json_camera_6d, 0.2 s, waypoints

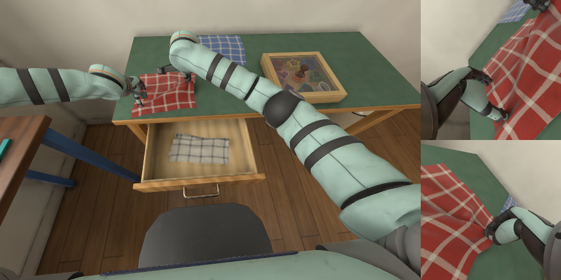R -90 -233 573, -2 45 89, -8 -89 44, 0, tips 11 41 101, 17 39 102, 4 46 104. L -270 -174 573, -3 36 93, 8 93 -35, 70, tips 13 3 104, 17 -80 106, 3 -80 105. Base. Head -5 50. Camera 1256, 2 -45 -89
{"right": {"position": [-0.090, -0.233, 0.573], "rotation": [-0.996, 0.065, -0.059, -0.084, -0.892, 0.444], "gripper": 0.000, "thumb": [0.011, 0.041, 0.101], "index": [0.017, 0.039, 0.102], "middle": [0.004, 0.046, 0.104]}, "left": {"position": [-0.270, -0.174, 0.573], "rotation": [0.996, -0.063, 0.061, 0.080, 0.933, -0.351], "gripper": 0.070, "thumb": [0.013, 0.003, 0.104], "index": [0.017, -0.080, 0.106], "middle": [0.003, -0.080, 0.105]}, "base": [0.000, 0.000, 0.000], "head": [-0.088, 0.872]}

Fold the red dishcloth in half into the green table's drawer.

{"right": {"position": [-0.090, -0.232, 0.572], "rotation": [-0.996, 0.065, -0.059, -0.084, -0.892, 0.444], "gripper": 0.000, "thumb": [0.016, 0.059, 0.091], "index": [0.016, 0.029, 0.096], "middle": [0.004, 0.037, 0.100]}, "left": {"position": [-0.270, -0.179, 0.569], "rotation": [0.996, -0.063, 0.060, 0.080, 0.932, -0.353], "gripper": 0.066, "thumb": [0.013, -0.002, 0.105], "index": [0.017, -0.080, 0.106], "middle": [0.003, -0.079, 0.105]}, "base": [0.000, 0.000, 0.000], "head": [-0.088, 0.871]}
